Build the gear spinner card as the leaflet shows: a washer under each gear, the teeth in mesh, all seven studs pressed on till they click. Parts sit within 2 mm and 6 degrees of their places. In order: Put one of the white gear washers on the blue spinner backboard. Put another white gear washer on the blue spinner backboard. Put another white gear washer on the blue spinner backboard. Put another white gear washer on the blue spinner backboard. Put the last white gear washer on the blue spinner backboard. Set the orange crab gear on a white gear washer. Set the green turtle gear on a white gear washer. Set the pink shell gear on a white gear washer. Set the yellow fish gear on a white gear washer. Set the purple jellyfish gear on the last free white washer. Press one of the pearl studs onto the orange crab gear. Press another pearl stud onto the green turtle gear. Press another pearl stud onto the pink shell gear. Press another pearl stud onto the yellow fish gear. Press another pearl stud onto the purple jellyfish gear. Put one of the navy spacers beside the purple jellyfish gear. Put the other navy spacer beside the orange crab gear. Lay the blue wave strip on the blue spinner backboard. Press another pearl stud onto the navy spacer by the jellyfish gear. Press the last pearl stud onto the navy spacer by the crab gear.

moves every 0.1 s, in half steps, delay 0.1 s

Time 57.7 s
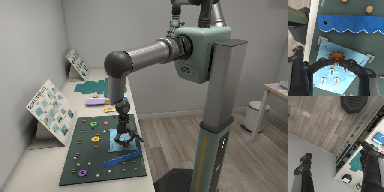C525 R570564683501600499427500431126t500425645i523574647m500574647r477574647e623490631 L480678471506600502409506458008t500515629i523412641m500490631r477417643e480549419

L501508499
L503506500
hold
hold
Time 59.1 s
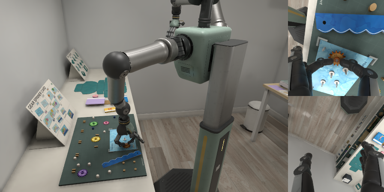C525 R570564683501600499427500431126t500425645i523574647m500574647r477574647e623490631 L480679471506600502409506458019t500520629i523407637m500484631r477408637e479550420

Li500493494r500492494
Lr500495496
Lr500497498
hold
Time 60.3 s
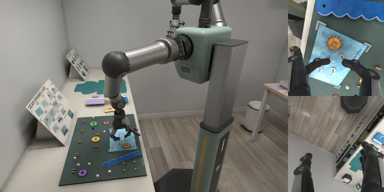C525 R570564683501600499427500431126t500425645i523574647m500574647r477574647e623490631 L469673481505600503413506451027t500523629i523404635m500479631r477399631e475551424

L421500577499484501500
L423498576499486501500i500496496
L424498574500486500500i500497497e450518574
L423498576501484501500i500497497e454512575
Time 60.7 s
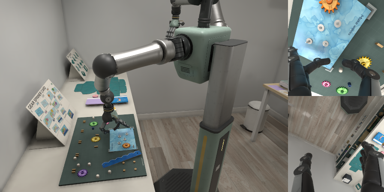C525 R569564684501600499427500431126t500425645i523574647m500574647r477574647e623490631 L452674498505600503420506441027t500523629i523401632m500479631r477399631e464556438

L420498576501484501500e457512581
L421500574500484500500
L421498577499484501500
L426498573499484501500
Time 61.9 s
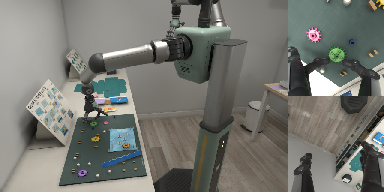C525 R570564684501600499427500431126t500425645i523574647m500574647r477574647e623490630 L421677527504600505435506425027t500523629i523401632m500479631r477399631e452563472

L503508500t500497500m500503500r500498498e497500514
L503520500t500495500m500505500
L501520501t500495500m500505500
L501516499t500496500m500505500
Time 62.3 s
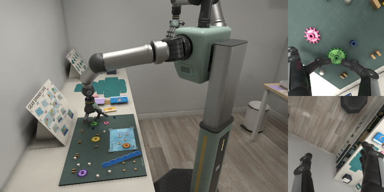C525 R570564684501600499427500431126t500425645i523574647m500574647r477574647e623490630 L421680528504600504435506425019t500520629i523401632m500483631r477400631e452564474

L501510499t500497500m500505500
Lt500497500m500505500
Lt500496500m500505500
Lt500496500m500505500
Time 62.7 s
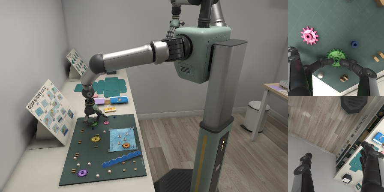C525 R570564684501600499427500431126t500425645i523574647m500574647r477574647e623490630 L421681528504600504434506425010t500516630i523401632m500489631r477400631e452565475

Lt500498499m500501499
Lt500499498i500498498m500503497r500498498
L503496500t500498497i500501501m500506496r500502501
L504484499500502500500i500504503r500504503
L507468493500504500500t500497499i500505504m500505498r500505504
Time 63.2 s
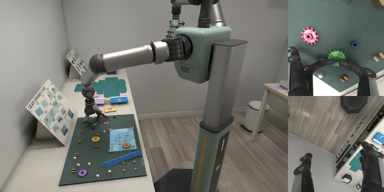C525 R570564684501600499427500431126t500425645i523574647m500574647r477574647e623490630 L421681528504600504434506425008t500516629i523402633m500490630r477403634e452564474

L524456476501510501500i500505503r500503502
L543456456500518500500i500505504
L562470437500522500500t500496498i500505503m500505498
L574486424500526500500i500505503r500498499
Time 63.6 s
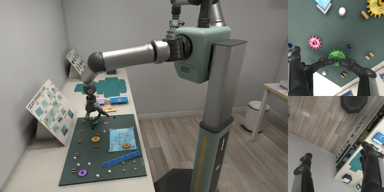C525 R570564684501600499427500431126t500425645i523574647m500574647r477574647e623490630 L427673521504600504427506432008t500516629i523408638m500490630r477411640e454559461

L578496417500526500500i500502501
L578498417499526499500i500504502
L580500419499526499500
L578500420500526500500i500504502m500506497
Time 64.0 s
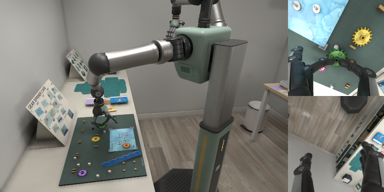C525 R570564683501600499427500431126t500425645i523574647m500574647r477574647e623490630 L444672504505600503415506447008t500515629i523413641m500490631r477409639e461556442

L580498419500526500500i500504502
L580498419499526499500
L573500426500524497500
L564502434501522499500
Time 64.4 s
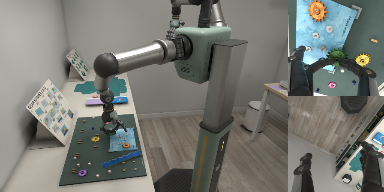C525 R570564683501600499427500431126t500425645i523574647m500574647r477574647e623490630 L460672486505600502407506465008t500515629i523417643m500490631r477409638e472553427

L548506451500516500500
L531508469500510500500e522498480
L515506484
L506504494
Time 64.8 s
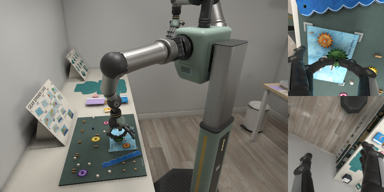C525 R570564683501600499427500431126t500425645i523574647m500574647r477574647e622490630 L469674477506600502403506475008t500515629i523417643m500490631r477409638e477551422

hold
hold
hold
hold
L501502501500502500500
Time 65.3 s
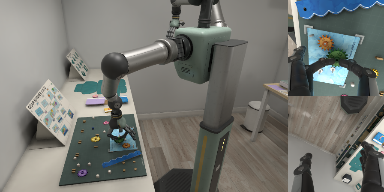C525 R570564683501600499427500431126t500425645i523574647m500574647r477574647e622490630 L470674477506600502403506475008t500515629i523417643m500490631r477409638e477551422

L501506501
L501510499
L501510499
L503510500
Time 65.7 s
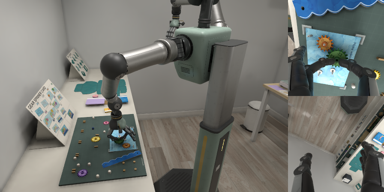C525 R570564684501600499427500431126t500425645i523574647m500574647r477574647e622490630 L469676477506600502403506476008t500515629i523417643m500490631r477409638e476552423

L503510500
L501510499
L501508499
L501508499
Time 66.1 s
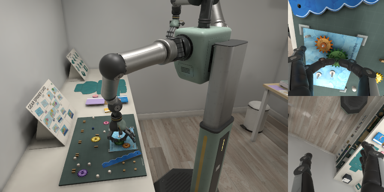C525 R570564683501600499427500431126t500425645i523574647m500574647r477574647e623490630 L470679477506600502403506476008t500515629i523417643m500490631r477409638e475553424

hold
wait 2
L503498500t500498499m500504498
Lt500499500m500501500
Lt500501500m500499500
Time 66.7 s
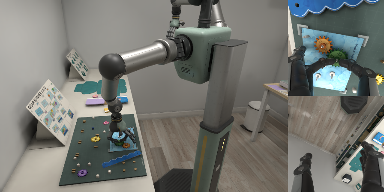C525 R570564683501600499427500431126t500425645i523574647m500574647r477574647e623490630 L470679477506600502403506476008t500515629i523417643m500490631r477409638e474553425

hold
Lt500502500m500498500
Lt500504500i500491495m500494500r500495496
Lt500507500i500487492m500491500r500493495
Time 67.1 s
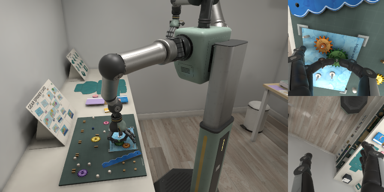C525 R570564683501600499427500431126t500425645i523574647m500574647r477574647e623490630 L470679477506600502403506476012t500517629i523416642m500488631r477408638e474553425

Lt500507500i500487491m500491500r500493494
Lt500504500i500489492r500493494
Li500492494r500496497
Li500495496r500495495
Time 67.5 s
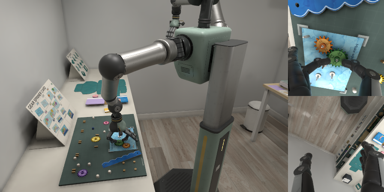C525 R570564683501600499427500431126t500425645i523574647m500574647r477574647e623490630 L470679477506600502403506476026t500523629i523400631m500479631r477401633e474553425

Li500498498
Lr500497497
Li500499499
L501494501
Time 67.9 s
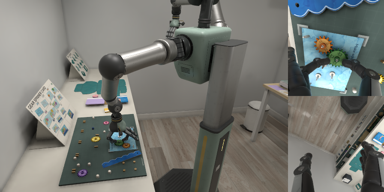C525 R570564683501600499427500431126t500425645i523574647m500574647r477574647e622490630 L470679477506600502403506476027t500523629i523398630m500479631r477398629e474553425

L501484501
L496474510500504500500
L485470530499508501500
L474476553499510501500
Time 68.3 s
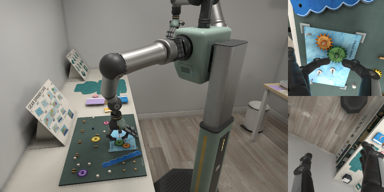C525 R570564683501600499427500431126t500425645i523574647m500574647r477574647e622490630 L468675480506600501402506479027t500523629i523398629m500479631r477397629e474552425

L464488574500512500500
L457496584500514500500e441516574
L457498587500516500500e444514583
L454498587500516500500
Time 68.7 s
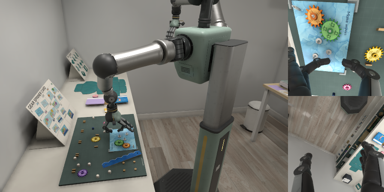C525 R569564684501600499427500431126t500425645i523574647m500574647r477574647e622490630 L460673495506600501401506487027t500523629i523398629m500479631r477397629e466555434

L457500587500516500500
L456498588500516500500
L456498588500516500500
L457500584500516503500
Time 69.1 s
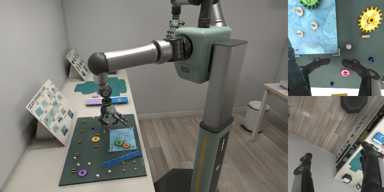C525 R570564683501600500427500431126t500425645i523574647m500574647r477574647e623490630 L449674516507600500400507501027t500523629i523398629m500479631r477397629e455559457

L462504575500514503500
L471508558500510500500
L482512536500508500500
L492512520
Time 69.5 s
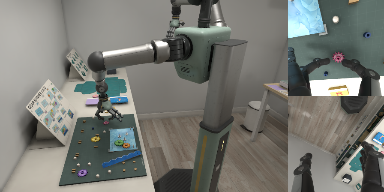C525 R570564684501600499427500431126t500425645i523574647m500574647r477574647e623490630 L442676529506600499401506510027t500523629i523398629m500479631r477397629e452561471

L497506509
hold
hold
hold
L501508499t500497500m500503500
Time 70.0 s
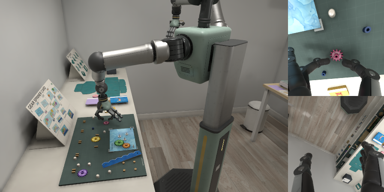C525 R570564683501600499427500431126t500425645i523574647m500574647r477574647e623490630 L441677531506600499401506510027t500523629i523398629m500479631r477397629e452562472

L503520500t500495500m500506500
L503522500e499506518
L501516499t500496500m500506500
L501508499t500497500m500506500
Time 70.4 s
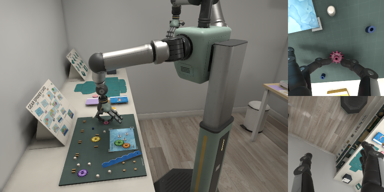C525 R570564684501600499427500431126t500425645i523574647m500574647r477574647e623489630 L441680531506600499401506510018t500519629i523398629m500484631r477397629e452563474

Lt500497500m500506500
Lt500496499m500506499
Lt500496499m500506499
Lt500500499m500502499
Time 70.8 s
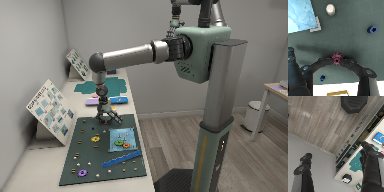C525 R570564684501600499427500431126t500425645i523574647m500574647r477574647e623490631 L441681531506600499401506510009t500516629i523398629m500490631r477397629e452563474

Lt500498498i500503503m500504497r500503503
L503498500i500506505m500505497r500506505
L503484500t500496498m500506497r500506505
L506468494500502500500i500506505r500506505
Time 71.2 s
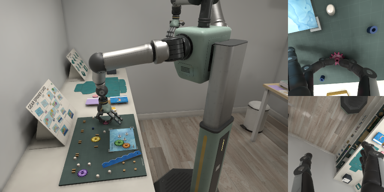C525 R570564684501600499427500431126t500425645i523574647m500574647r477574647e623490631 L441681531506600499401506510008t500516629i523402633m500491630r477401632e452563474

L520458474500504500500i500506505r500506505
L538456453500504500500i500507505r500507505
L553470432500504500500i500503502r500507505
L566486416500504500500
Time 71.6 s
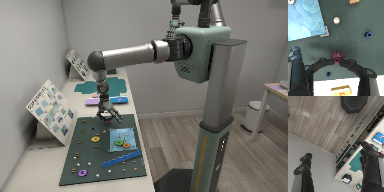C525 R570564684501600499427500431126t500425645i523574647m500574647r477574647e623490630 L447673524506600499401506513008t500516629i523409639m500491631r477408638e453558462

L571496410500506500500i500502501r500505503
L570498412500506500500
L569500413500506500500i500504502r500502501
L569500413500504497500i500504502r500502501
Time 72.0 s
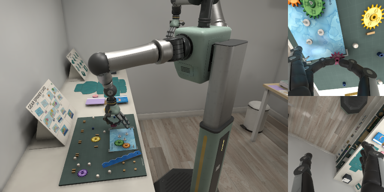C525 R570564683501600499427500431126t500425645i523574647m500574647r477574647e623490631 L461672505505600499402505517008t500516629i523411640m500491631r477414641e461557443

L564500417500504497500i500504502r500502501
L557502427500504500500i500504502
L542506449500504500500
L527508467r500502501
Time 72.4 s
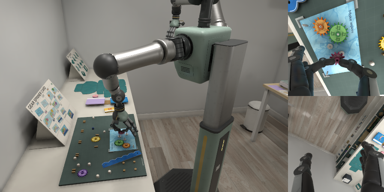C525 R570564683501600499427500431126t500425645i523574647m500574647r477574647e623490631 L474672488506600499402506520008t500516629i523416642m500491631r477416642e470554430

L514506483
L506504494
hold
hold
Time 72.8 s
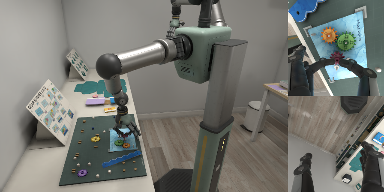C525 R569564684501600499427500431126t500425645i523574647m500574647r477574647e623490631 L477674485506600499402506521008t500516629i523417642m500491631r477417643e471554429

hold
L503498500500496500500
L501500501500486500500
L501502501500480500500
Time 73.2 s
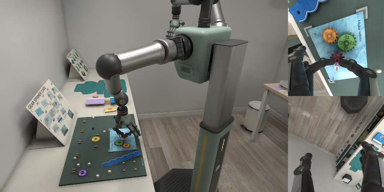C525 R570564683501600499427500431126t500425645i523574647m500574647r477574647e623490631 L477674485506600499402506516008t500516629i523417643m500491631r477417643e471554429

L503504500500478500500
L504506499500484500500
L501508499
L501508499
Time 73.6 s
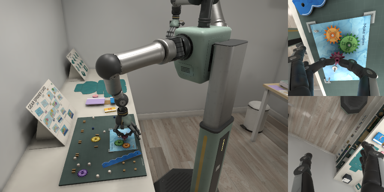C525 R570564683501600499427500431126t500425645i523574647m500574647r477574647e623490631 L477676485506600500400506505008t500516629i523417643m500491631r477417643e470554429

L503510500
L503510500
L501510499
L501510499500498503500
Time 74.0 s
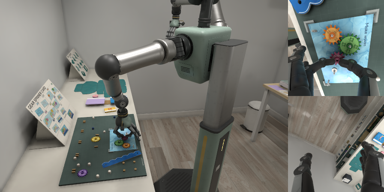C525 R570564684501600499427500431126t500425645i523574647m500574647r477574647e623490631 L477678485507600500400507505008t500516629i523417643m500491631r477417643e469555430

L501508499
L501504499500500500500
hold
hold
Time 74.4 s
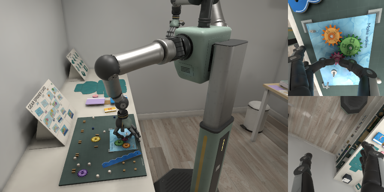C525 R570564684501600499427500431126t500425645i523574647m500574647r477574647e623490631 L477680485506600499400506504008t500516629i523417643m500491631r477417643e469556431

Lt500497499m500505498
Lt500499499m500502499
Lt500501500m500499500
hold
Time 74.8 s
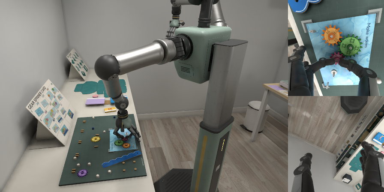C525 R570564683501600499427500431126t500425645i523574647m500574647r477574647e623490631 L477680485506600499400506504008t500516629i523417643m500491631r477417643e469556431

Lt500501500
Lt500503500i500492495m500494500r500492495
Lt500506500i500488492m500491500r500487491
Lt500507501i500485490m500490500r500487491
Lt500505500i500488492r500489492
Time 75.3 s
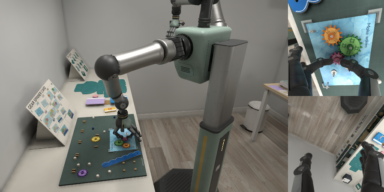C525 R570564684501600499427500431126t500425645i523574647m500574647r477574647e623490631 L477680485506600499400506504021t500521629i523406636m500482631r477407636e469556431

Lt500502500i500492494r500492494
hold
Li500499499r500497497
Li500497497
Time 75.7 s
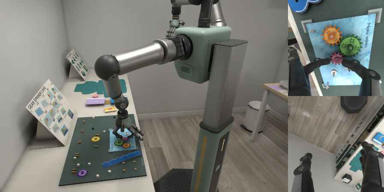C525 R570564683501600499427500431126t500425645i523574647m500574647r477574647e623490631 L477680485506600499400506504027t500523629i523400632m500479631r477399630e469556431

hold
L503498500
L500488500
L497476500
L475470500r500500501
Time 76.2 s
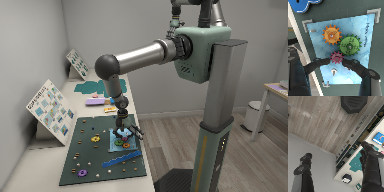C525 R570564684501600499427500431126t500425645i523574647m500574647r477574647e623490631 L476677485506600500400506504027t500523629i523400631m500479631r477398629e470555430

L446474500
L419484502500498500500r500500501
L402494502
L395498501
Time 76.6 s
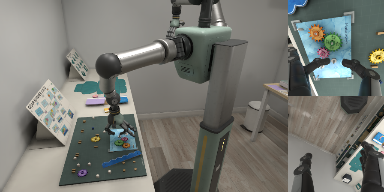C525 R570564683501600499427500431126t500425645i523574647m500574647r477574647e623490631 L460674486506600500400506503027t500523629i523400631m500479631r477398630e469554430

L397498502500498500500r500499499
L405502502r500498498
L418506501e471504538
L438510501
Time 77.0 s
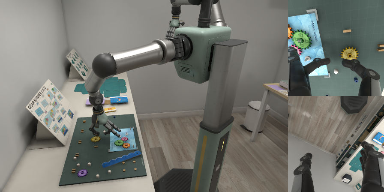C525 R569564683501600499427500431126t500425645i523574647m500574647r477574647e623490631 L439675486507600500400507503027t500523629i523400631m500479631r477399631e464555437

L458510503500498503500
L484510499
L496502499r500497497
hold
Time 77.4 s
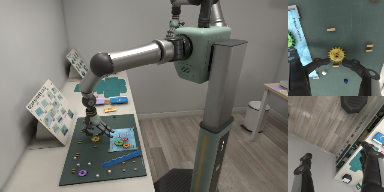C525 R569564684501600499427500431126t500425645i523574647m500574647r477574647e623490630 L433676486506600500400506502027t500523629i523400631m500479631r477399631e462556440

hold
hold
hold
L503510500t500497500i500498498m500503500r500498498
L503522500t500495500m500505500
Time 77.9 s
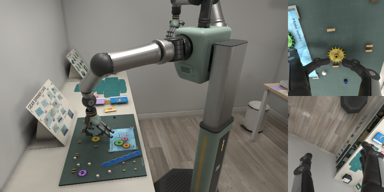C525 R570564683501600499427500431126t500425645i523574647m500574647r477574647e623490630 L433676486506600500400506502027t500523629i523400631m500479631r477399631e462556440

L503522500t500495500m500505500
L501516501t500496500i500497497m500505500
Lt500497500m500505500
Lt500497500m500505500
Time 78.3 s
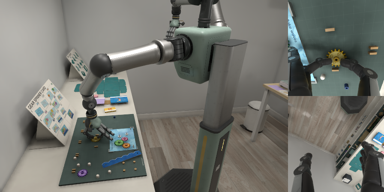C525 R569564683501600499427500431126t500425645i523574647m500574647r477574647e623490630 L433681487506600500400506502016t500518629i523401632m500485631r477400632e461557443

L503498500t500496500m500505500
Lt500496500m500505500
Lt500496500m500506500
Lt500499498i500497497m500503498r500498498
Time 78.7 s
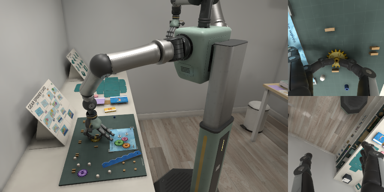C525 R570564683501600499427500431126t500425645i523574647m500574647r477574647e623490630 L433681487506600500400506502009t500515630i523401632m500489631r477400632e461557443

L503498500t500498497i500500499m500505496r500501501
L503488500i500503502r500504503
L506476500t500496498i500504503m500506497r500505504
L520464503500496500500i500502502r500505504
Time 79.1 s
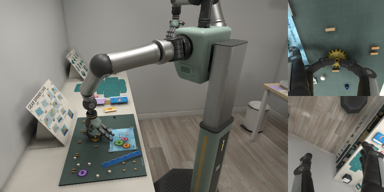C525 R569564684501600499427500431126t500425645i523574647m500574647r477574647e623490630 L433680487506600500400506502008t500516629i523406637m500490630r477403634e462557441

L540458505500492500500i500501500r500506504
L564466509500490500500
L584480512500488500500i500501501
L593490513500488500500i500506503r500504502
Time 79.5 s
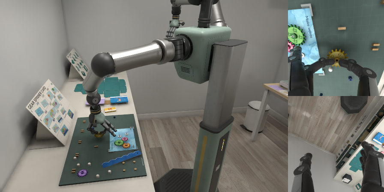C525 R570564683501600499427500431126t500425645i523574647m500574647r477574647e623490630 L441673488506600500400506497008t500515629i523409638m500490631r477409639e465555436

L592496515500488500500i500505503r500505503
L585500513501490499500i500500499r500505503
L571504511500490497500r500505503
L551506508
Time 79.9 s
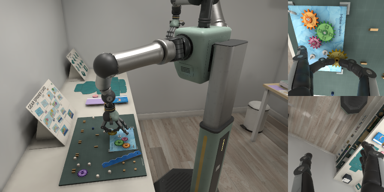C525 R570564684501600499427500431126t500425645i523574647m500574647r477574647e623490631 L462672491506600501401506487008t500515629i523416643m500490631r477415642e467555433

L535506504500496500500
L518504501
L506504500
hold
